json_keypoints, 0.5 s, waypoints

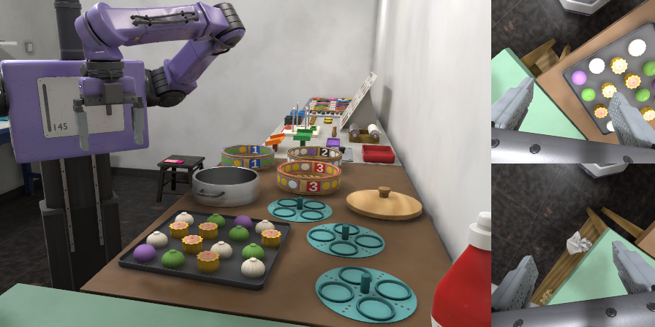R 375 -316 1179, 0 0 -100, 0 100 0, 94. L 425 -5 1132, 0 0 -100, 0 100 0, 94. Base. Camera 1230 -190 1303, -82 50 -27, 52 85 0
{"right": {"points": [374.6, -316.6, 1298.9, 374.7, -373.4, 1178.9, 374.7, -259.4, 1179.0]}, "left": {"points": [425.2, -4.5, 1251.8, 425.0, 52.5, 1131.8, 425.1, -61.5, 1131.8]}, "base": [0.0, 0.0, 0.000]}

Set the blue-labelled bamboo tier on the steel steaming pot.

{"right": {"points": [373.1, -316.5, 1299.4, 373.4, -373.4, 1179.3, 373.3, -259.4, 1179.4]}, "left": {"points": [423.8, -4.6, 1252.3, 423.8, 52.4, 1132.3, 423.8, -61.6, 1132.3]}, "base": [114.3, -0.1, -0.002]}
